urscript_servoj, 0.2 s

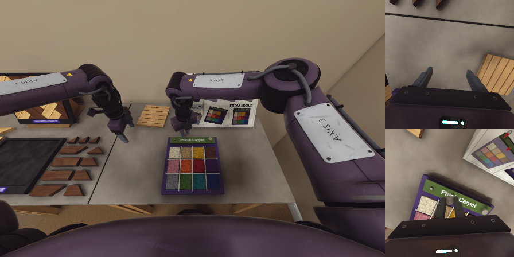R joints 99 0 -113 71 -71 16 -47, 516 36 912, 0 0 -100, 50 -87 0, 19. L joints 111 52 -121 95 -74 11 42, 502 305 939, 0 0 -100, 100 0 0, 84. Torso joints 735. Base. Head -1 52. Camera 132 1 1439, 62 -1 -79, -1 -100 0
servoj([1.7360, -0.0085, -1.9635, 1.2451, -1.2434, 0.2719, -0.8220]) # right
rq_move(211) # right
servoj([1.9290, 0.9042, -2.1095, 1.6662, -1.2982, 0.1928, 0.7307]) # left
rq_move(60) # left
set_torso([0.735])
set_base([0.000, 0.000, 0.0000])
set_head([-0.0097, 0.9008])

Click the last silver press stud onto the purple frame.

servoj([1.7274, -0.0896, -1.9487, 1.2124, -1.2469, 0.2755, -0.7695]) # right
rq_move(235) # right
servoj([1.9302, 0.9026, -2.1085, 1.6657, -1.2998, 0.1943, 0.7317]) # left
set_base([0.000, 0.000, 0.0003])
set_head([-0.0085, 0.9010])
